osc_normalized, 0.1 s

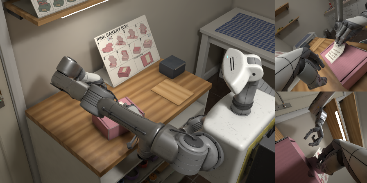R 578 8 966, 69 -50 -52, 61 3 79, 0, tips 18 45 133, 25 58 135, 7 56 135, -11 47 60. L 737 54 997, -2 -5 -100, 36 93 -6, 29, tips 15 -28 134, 25 -74 135, 7 -74 135, -11 -43 71. Base. Camera -237 875 2040, 51 -59 -62, -74 -67 3

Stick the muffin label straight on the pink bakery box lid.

[-0.001, -0.006, 0.000, 0.000, 0.000, 0.000, 1.00, 0.000, 0.000, 0.000, 0.000, 0.000, 0.000, 0.000, 0.000, 0.000, 0.000, 0.000, 0.000, -0.001, 0.002, 0.000, 0.000, 0.000, 0.000, 0.43, 0.000, 0.000, 0.000, 0.000, 0.000, 0.000, 0.000, 0.000, 0.000, 0.000, 0.000, 0.000, 0.000, 0.000, 0.000]
